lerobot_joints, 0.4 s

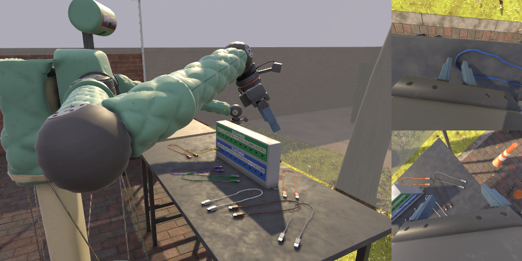R joints 97 91 -80 135 -105 88 -117, 571 -503 402, 47 -17 -87, -35 -94 0, 110. L joints 70 47 -83 79 -103 77 -149, 897 387 29, 5 0 -100, -2 -100 0, 24. Torso joints 718. Base. Camera 151 -1140 590, 28 92 -28, 96 -29 -2
{"right_j1.pos": 97.2, "right_j2.pos": 91.2, "right_j3.pos": -80.5, "right_j4.pos": 135.1, "right_j5.pos": -105.4, "right_j6.pos": 88.4, "right_j7.pos": -116.7, "right_grip.pos": 100, "left_j1.pos": 70.1, "left_j2.pos": 47.1, "left_j3.pos": -82.9, "left_j4.pos": 78.5, "left_j5.pos": -103.4, "left_j6.pos": 77.2, "left_j7.pos": -149.3, "left_grip.pos": 22, "t1.pos": 717.5, "forward.pos": 0.0, "left.pos": 0.0, "turn_left.pos": 0.0}

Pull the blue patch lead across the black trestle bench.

{"right_j1.pos": 97.2, "right_j2.pos": 91.3, "right_j3.pos": -80.4, "right_j4.pos": 135.1, "right_j5.pos": -105.4, "right_j6.pos": 88.4, "right_j7.pos": -116.7, "right_grip.pos": 100, "left_j1.pos": 69.3, "left_j2.pos": 46.7, "left_j3.pos": -83.2, "left_j4.pos": 77.8, "left_j5.pos": -104.0, "left_j6.pos": 76.2, "left_j7.pos": -149.4, "left_grip.pos": 22, "t1.pos": 717.6, "forward.pos": 0.0, "left.pos": 0.1, "turn_left.pos": 0.0}
